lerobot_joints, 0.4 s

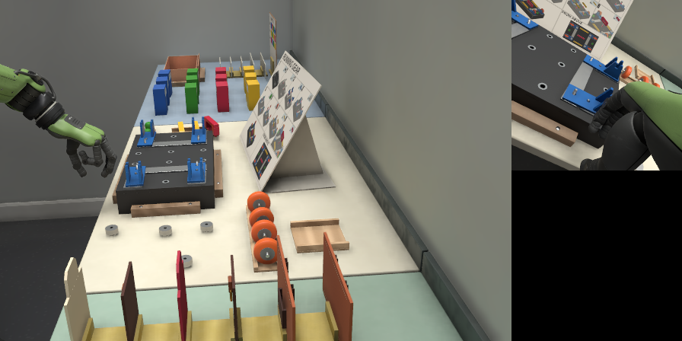R joints -39 53 109 -60 100, 284 -473 90, 6 0 -100, 49 -87 3, 34, tips 15 22 124, 23 71 125, 6 72 125, -10 40 66. Torso joints 836. Base. Camera -508 -1368 566, 79 48 -39, 51 -86 -3
{"j1.pos": -38.7, "j2.pos": 53.4, "j3.pos": 109.4, "j4.pos": -60.1, "j5.pos": 100.0, "grip.pos": 36, "thumb_x.pos": 15.2, "thumb_y.pos": 22.1, "thumb_z.pos": 124.0, "index_x.pos": 23.4, "index_y.pos": 70.9, "index_z.pos": 125.2, "middle_x.pos": 6.2, "middle_y.pos": 71.5, "middle_z.pos": 124.7, "ring_x.pos": -10.0, "ring_y.pos": 40.2, "ring_z.pos": 66.2, "t1.pos": 835.9, "forward.pos": 0.0, "left.pos": 0.0, "turn_left.pos": 0.0}

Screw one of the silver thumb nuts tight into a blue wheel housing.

{"j1.pos": -55.5, "j2.pos": 69.0, "j3.pos": 99.9, "j4.pos": -40.4, "j5.pos": 111.9, "grip.pos": 35, "thumb_x.pos": 15.3, "thumb_y.pos": 22.0, "thumb_z.pos": 124.0, "index_x.pos": 23.5, "index_y.pos": 70.8, "index_z.pos": 125.2, "middle_x.pos": 6.2, "middle_y.pos": 71.1, "middle_z.pos": 125.2, "ring_x.pos": -9.8, "ring_y.pos": 40.2, "ring_z.pos": 65.7, "t1.pos": 835.8, "forward.pos": 0.0, "left.pos": 0.0, "turn_left.pos": 0.0}
